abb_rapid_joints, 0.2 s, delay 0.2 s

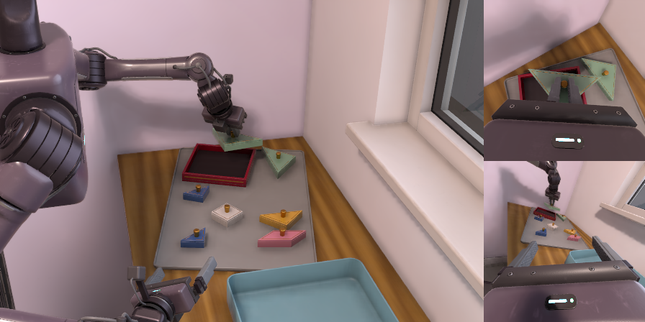R joints -45 14 27 120 -71 25 156, 296 -157 154, 54 84 -7, 78 -46 43, 110. L joints 28 56 -29 89 -64 -61 -44, 554 471 112, 38 46 -80, 78 -63 0, 14. Torso joints 740. Base. Camera 137 -1140 959, 23 84 -49, 97 -26 1
T_ROB_R: MoveAbsJ [-44.6,13.6,26.8,119.8,-70.6,25.0,155.9], vmax, fine, tool0;
T_ROB_R: g_MoveTo 110.0;
T_ROB_L: MoveAbsJ [28.0,56.3,-28.9,88.8,-64.2,-60.7,-44.2], vmax, fine, tool0;
T_ROB_L: g_MoveTo 13.6;
Set_torso [739.6];
Set_base [0.0,0.0,0.0];

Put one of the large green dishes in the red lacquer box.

T_ROB_R: MoveAbsJ [-44.6,13.7,26.8,119.7,-70.6,25.0,155.8], vmax, fine, tool0;
T_ROB_L: MoveAbsJ [28.5,51.1,-22.7,82.2,-75.1,-69.4,-30.6], vmax, fine, tool0;
T_ROB_L: g_MoveTo 0.0;
Set_base [0.0,0.1,0.0];
